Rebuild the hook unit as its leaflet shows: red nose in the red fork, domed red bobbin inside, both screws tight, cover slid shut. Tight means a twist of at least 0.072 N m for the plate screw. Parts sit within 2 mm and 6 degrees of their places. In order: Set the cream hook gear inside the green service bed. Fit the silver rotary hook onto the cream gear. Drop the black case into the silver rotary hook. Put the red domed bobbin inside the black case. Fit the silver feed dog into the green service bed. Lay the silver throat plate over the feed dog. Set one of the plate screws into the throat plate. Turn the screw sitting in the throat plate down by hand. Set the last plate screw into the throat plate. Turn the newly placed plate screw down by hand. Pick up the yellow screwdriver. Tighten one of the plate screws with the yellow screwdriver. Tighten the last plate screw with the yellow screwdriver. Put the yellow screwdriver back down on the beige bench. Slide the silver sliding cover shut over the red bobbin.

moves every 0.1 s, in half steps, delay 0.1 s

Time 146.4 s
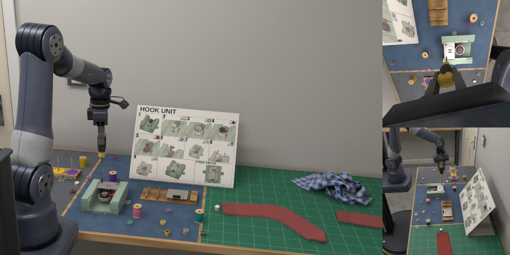C521 R428649595501600500512500401031e405551524

R498508496501588502500
R498508496501590502500
R498508496501590502500
R496508497501592502500
R497508499501592502500
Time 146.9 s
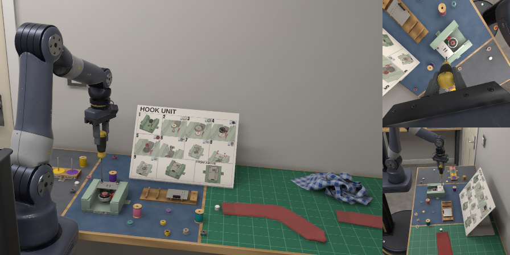C521 R428650594500600500436500423031e405551523

R497508499501590502500
R497508499503590501500
R496508500503590501500
R496508502503592501500
R496508502501592502500
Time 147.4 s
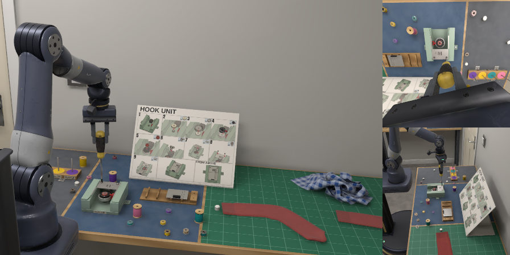C521 R427650594500600500400500496031e405551523

R498508501503590501500
R498508501503590501500
R499508503503584501500
R499508503500576500500
R499508503502572499500
